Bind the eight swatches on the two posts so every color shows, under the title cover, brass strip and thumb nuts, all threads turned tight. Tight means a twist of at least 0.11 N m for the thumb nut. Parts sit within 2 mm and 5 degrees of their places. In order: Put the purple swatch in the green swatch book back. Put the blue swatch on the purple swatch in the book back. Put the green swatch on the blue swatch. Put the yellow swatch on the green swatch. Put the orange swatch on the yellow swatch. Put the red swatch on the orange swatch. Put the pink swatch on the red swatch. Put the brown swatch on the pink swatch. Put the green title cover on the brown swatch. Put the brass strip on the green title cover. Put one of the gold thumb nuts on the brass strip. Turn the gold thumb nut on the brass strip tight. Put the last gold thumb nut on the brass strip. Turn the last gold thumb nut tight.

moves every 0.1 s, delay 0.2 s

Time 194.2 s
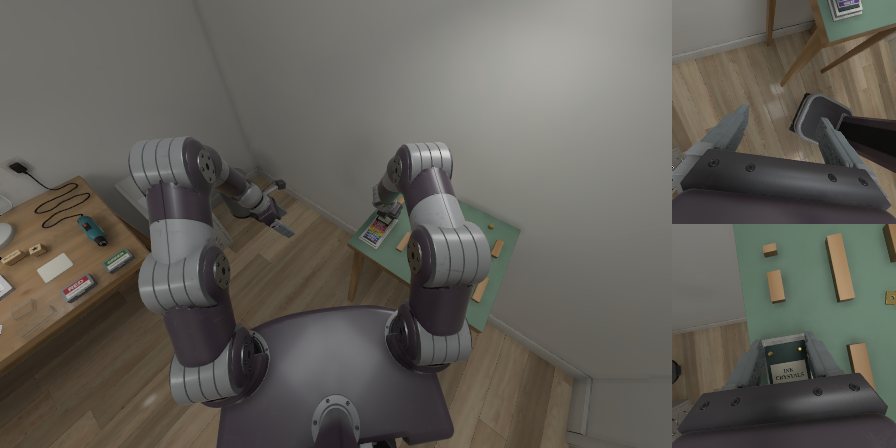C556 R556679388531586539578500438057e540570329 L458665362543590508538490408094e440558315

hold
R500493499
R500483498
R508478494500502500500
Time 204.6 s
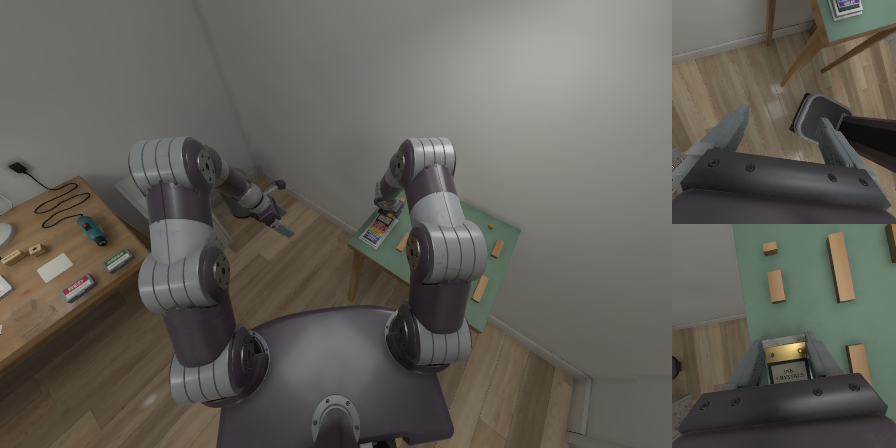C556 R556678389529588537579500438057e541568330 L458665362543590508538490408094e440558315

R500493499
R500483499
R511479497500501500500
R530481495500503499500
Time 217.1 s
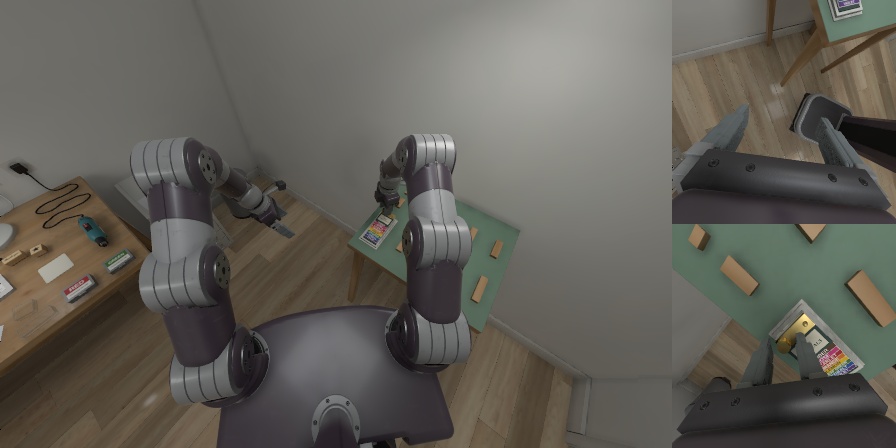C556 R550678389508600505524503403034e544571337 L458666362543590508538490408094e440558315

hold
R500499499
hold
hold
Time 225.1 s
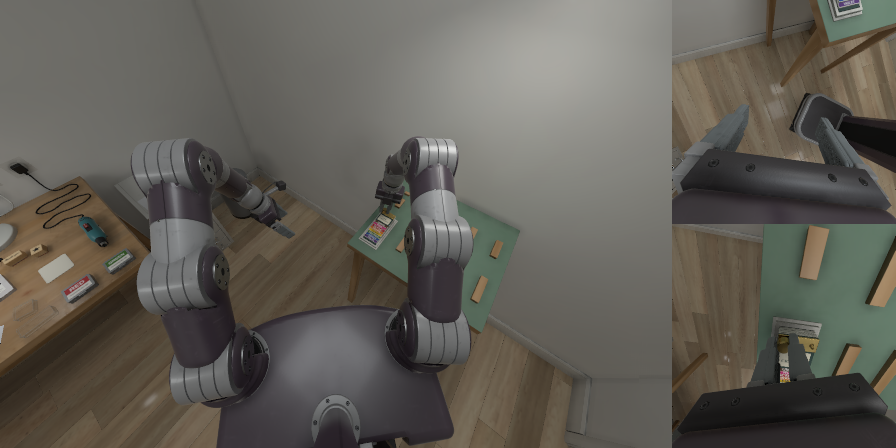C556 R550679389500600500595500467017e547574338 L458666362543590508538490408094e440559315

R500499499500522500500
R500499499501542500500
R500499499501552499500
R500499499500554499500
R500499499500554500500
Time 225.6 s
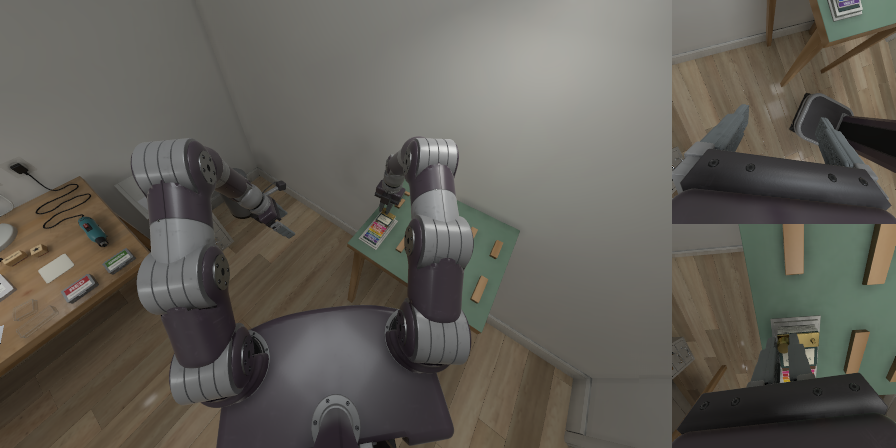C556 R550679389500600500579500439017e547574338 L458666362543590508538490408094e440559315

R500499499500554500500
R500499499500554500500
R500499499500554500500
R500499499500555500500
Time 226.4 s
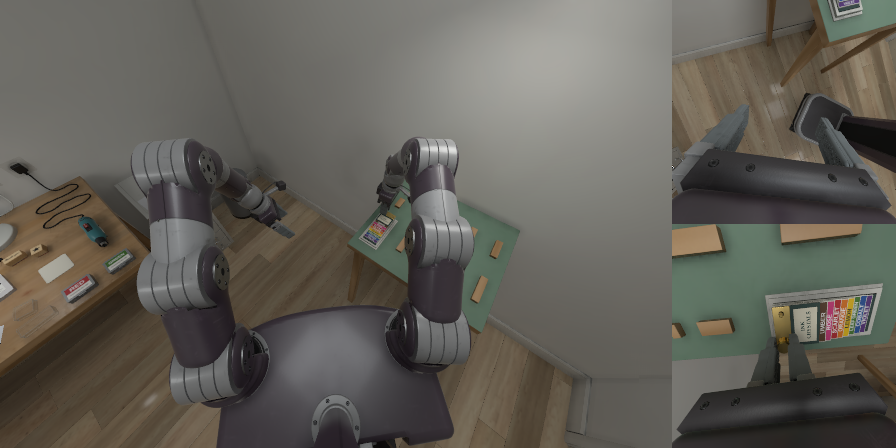C556 R550679389500600500437500422017e547574338 L458666362543590508538490408094e440559315

R500499499500554499500
R500499499500554499500
R500499499500554500500
R500499499501555500500
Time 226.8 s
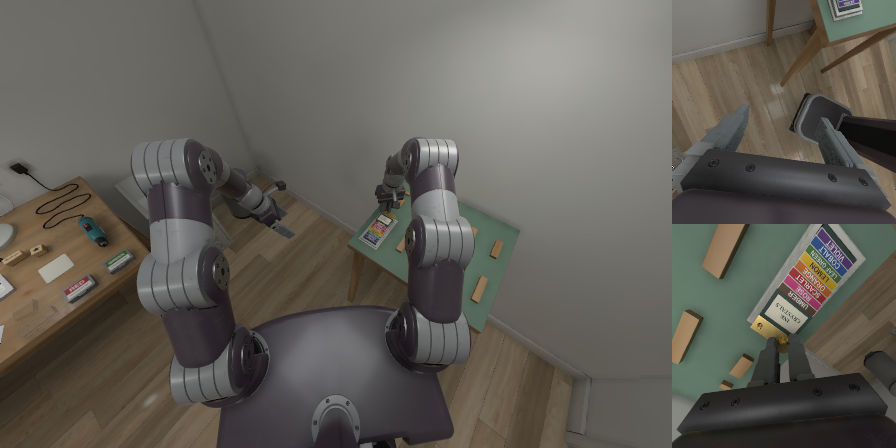C556 R550679389500600500400500491017e547574338 L458666362543590508538490408094e440559315

R500499499501555500500
R500499499500555500500
R500499499500554500500
R500499499500554499500
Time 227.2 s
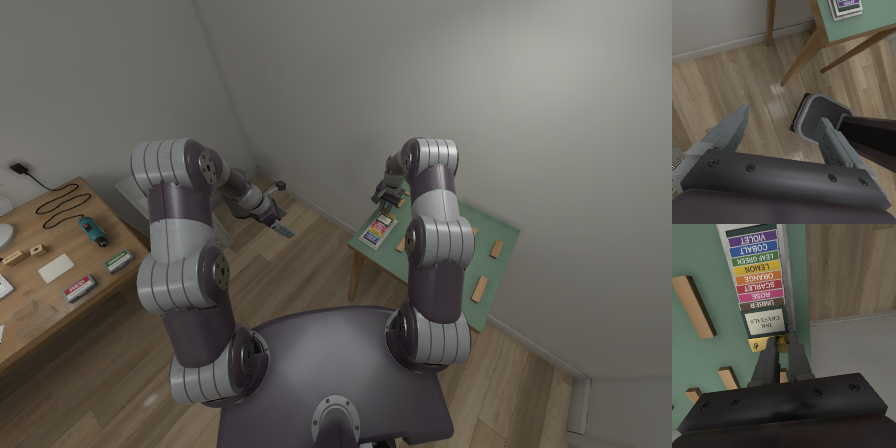C556 R550679389500600500419500558017e547574338 L458666362543590508538490408094e440559315

R500499499500555499500
R500499499500555500500
R500499499501551500500
R500499499500533500500
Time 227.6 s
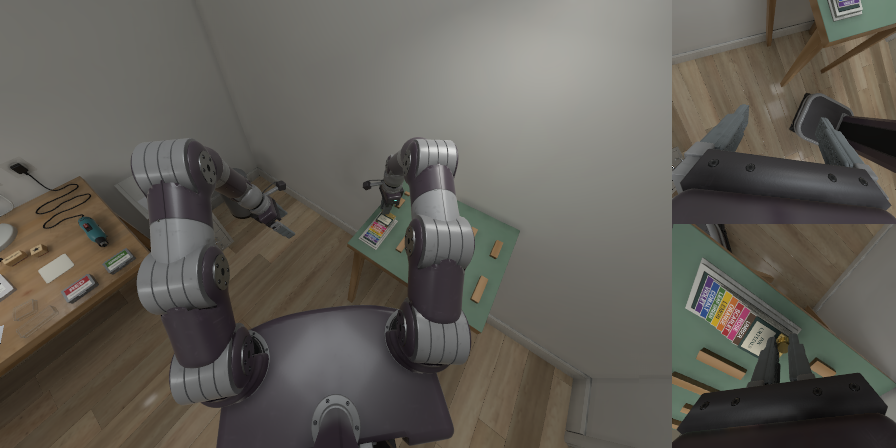C556 R550679389500600500495500600017e547575338 L458666362543590508538490408094e440559315

R500499499500512500500
hold
hold
R500499499500477500510
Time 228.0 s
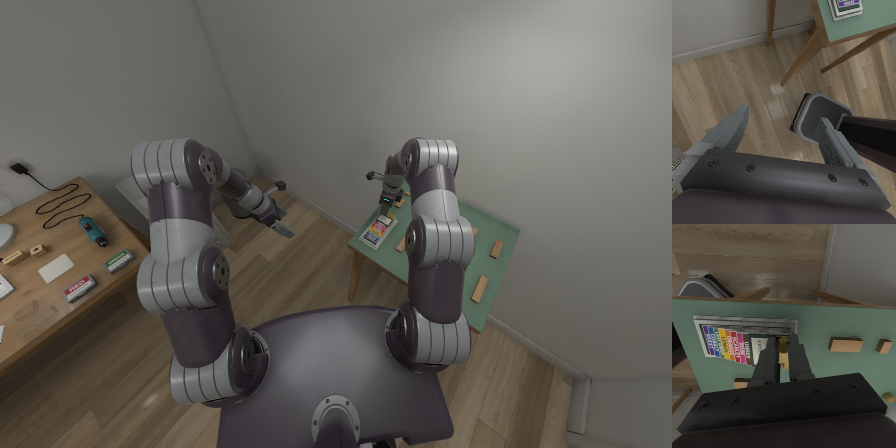C556 R550679389500600500543500590017e547575338 L458666362543590508538490408094e440559315

R500499499500455500500
R499499499500447500500
R499499499500446500500
R500499499500445500500
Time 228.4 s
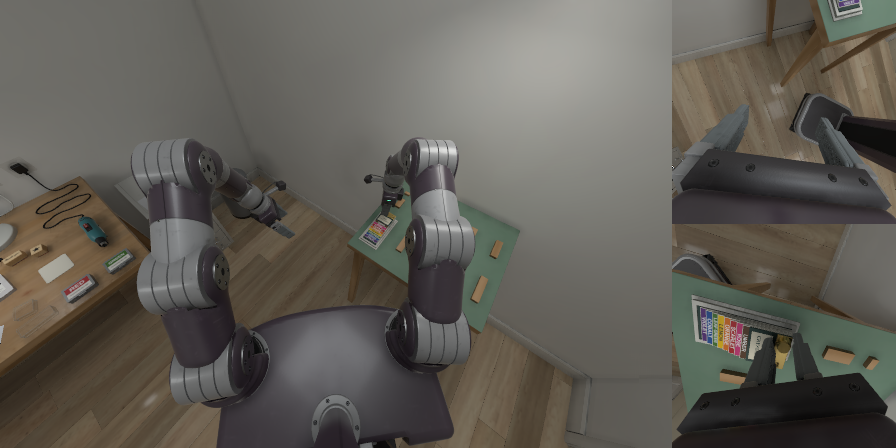C556 R550679389500600500512500599027e547575338 L458666362543590508538490408094e440559315

R500499499500446500500
R500499499500445501500
R500499499500445501500
R500499499500445500500
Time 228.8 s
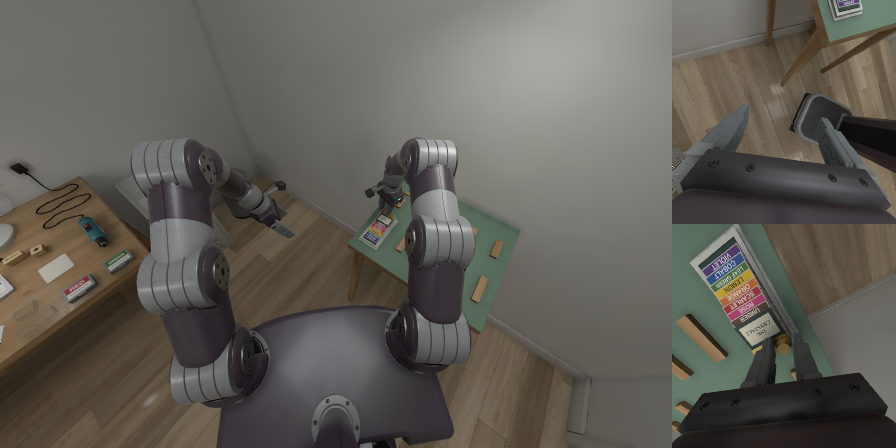C556 R550679389500600500438500578027e547575338 L458666362543590508538490408094e440559315

R500499499500445500500
R500499499500445500500
R500499499500446500500
R500499499500445500500
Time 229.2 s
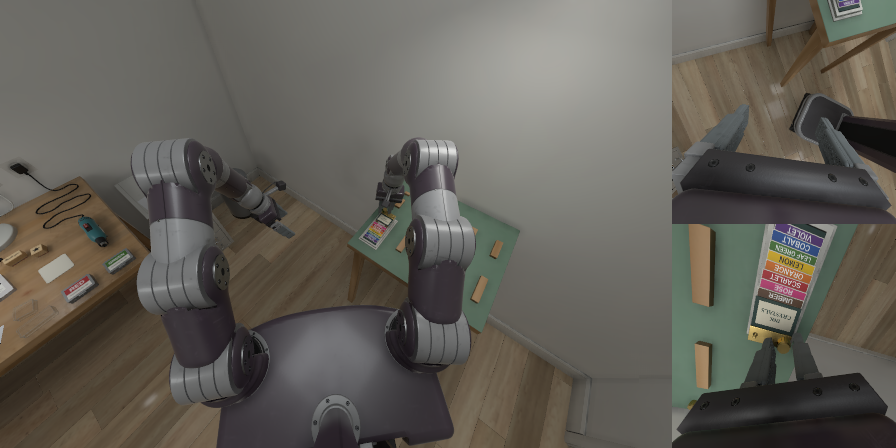C556 R550679389500600500400500508027e547575337 L458666362543590508538490408094e440559315

R500499499500445500500
R500499499500445500500
R500499499500445500500
R500499499500445500500
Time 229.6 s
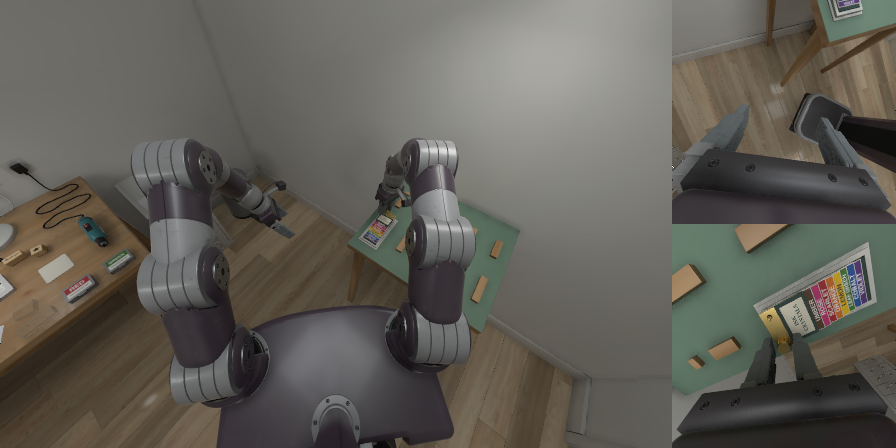C556 R550679389500600500418500442027e547575337 L458666362543590508538490408094e440559315

R500499499500446500500
R500498499500446500500
R499499499500445500500
R499499499500445500500
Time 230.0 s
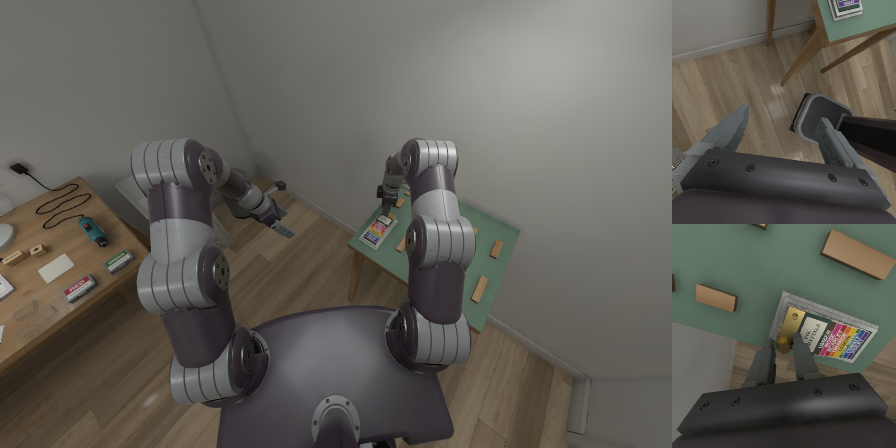C556 R550679389500600500495500400027e547575337 L458666362543590508538490408094e440559315

R500499498500445500500
R500499499500445501500
R500499499500450501500
R500499499500468500500
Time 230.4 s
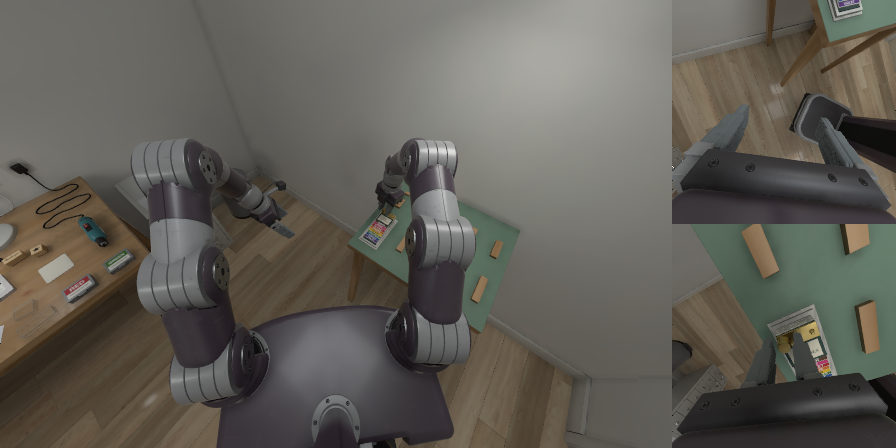C556 R550679389500600500561500421027e547575337 L458666362543590508538490408094e440559315

hold
R500499499500498500500
hold
hold
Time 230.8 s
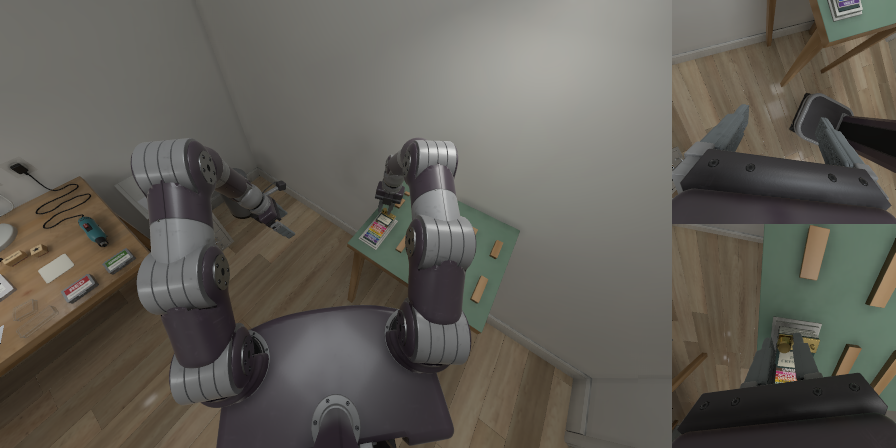C556 R550679389500600500595500468027e547575337 L458666362543590508538490408094e440559315

R500499499500500500483
hold
hold
hold
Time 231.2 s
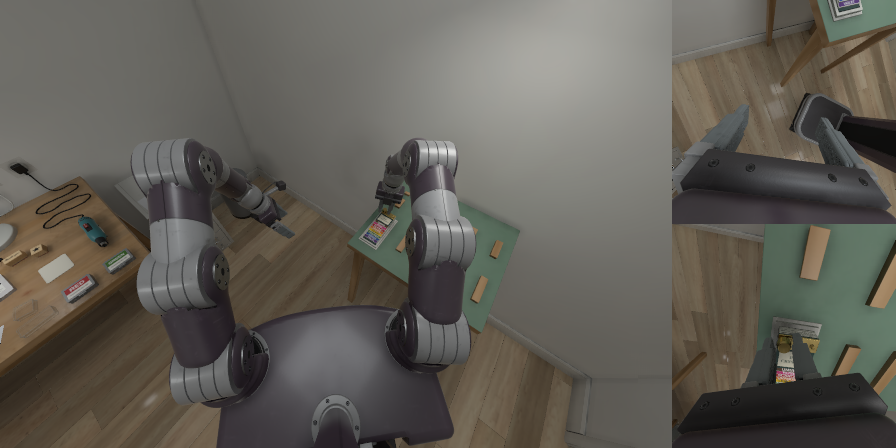C556 R550679389500600500595500469017e547575337 L458666362543590508538490408094e440559315

R500499499501504500500
R500499499501523500500
R500499499500543500500
R500499499500553500500
R500499499500554500500
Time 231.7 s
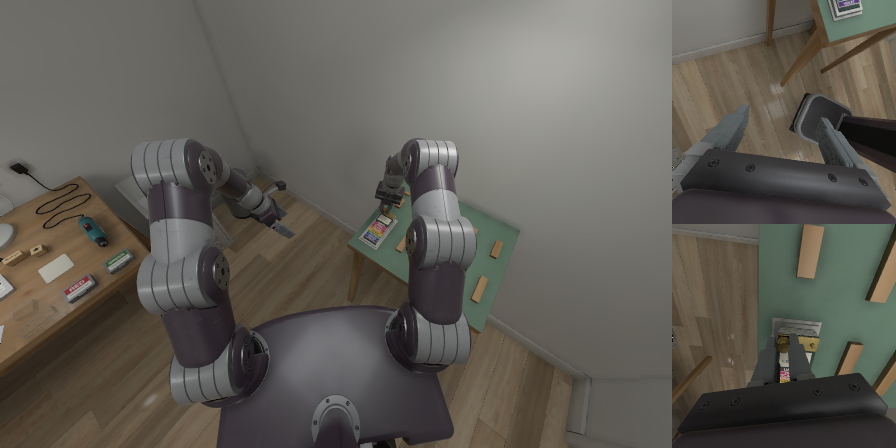C556 R550679389500600500590500456017e547575337 L458666362543590508538490408094e440559315

R500499499500554499500
R500499499500554499500
R500499499500554500500
R500499499500555500500
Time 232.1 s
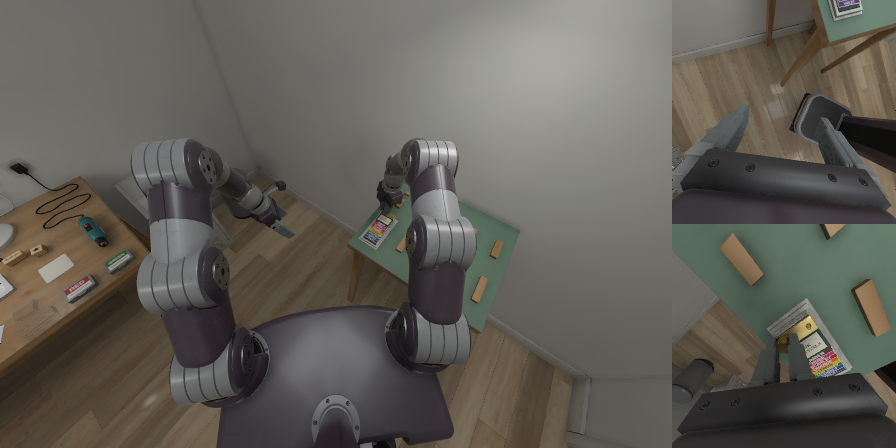C556 R550679389500600500532500405017e547575337 L458666362543590508538490408094e440559315

R500499499500554500500
R500499499500554500500
R500499499500554500500
R500499499500554500500
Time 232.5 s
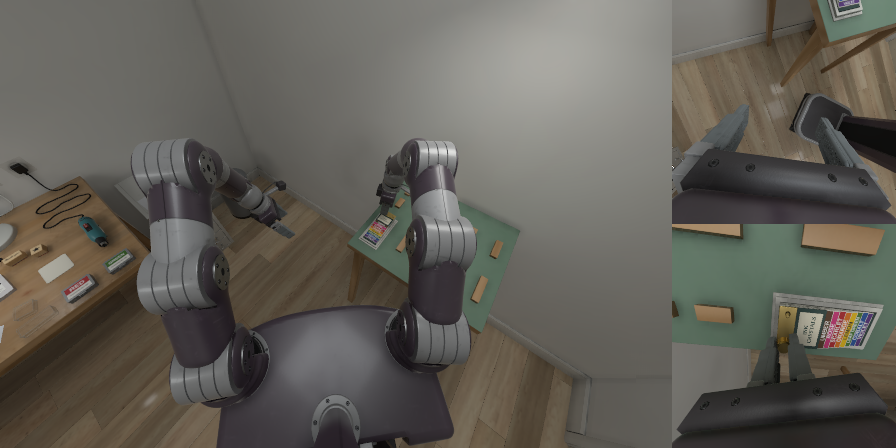C556 R550679389500600500454500411017e547575337 L458666362543590508538490408094e440559315

R500499499500555500500
R500499499500554499500
R500500499500554499500
R500500499501555500500
